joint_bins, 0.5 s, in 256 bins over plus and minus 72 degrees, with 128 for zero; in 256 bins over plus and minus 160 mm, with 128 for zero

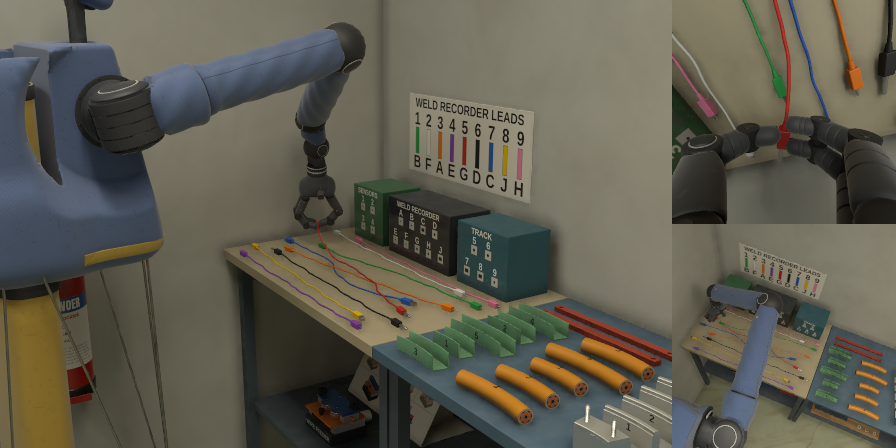R joints 104 0 -125 86 -45 10 26, 803 209 59, 11 19 -98, -89 45 -1, 6, tips 0 -15 158, 15 12 159, -15 14 160. Torso joints 764. Base. Camera -502 -1916 739, 52 81 -26, 84 -55 -2

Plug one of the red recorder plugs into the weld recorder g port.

137 147 134 145 117 124 162 0 128 128 128 128 128 128 128 128 128 129 128 128 128
